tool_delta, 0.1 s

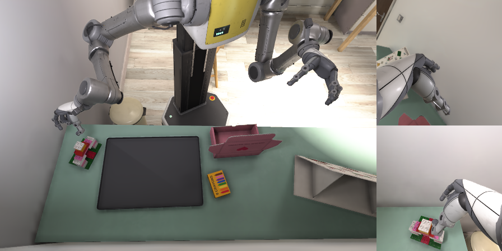R -439 772 355, -16 86 -48, -95 0 31, 38, tips 13 13 127, 16 88 129, 7 47 79, -11 43 70. L 399 502 387, -54 20 -82, -82 10 56, 104, tips 9 10 133, 25 -112 135, 6 -113 135, -11 -113 131. Base. Camera 943, 4 89 45, 100 -5 0

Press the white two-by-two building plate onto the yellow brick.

R491524473500500500501t500498501i500500500m500499501r500500500 L500500500 B500500500
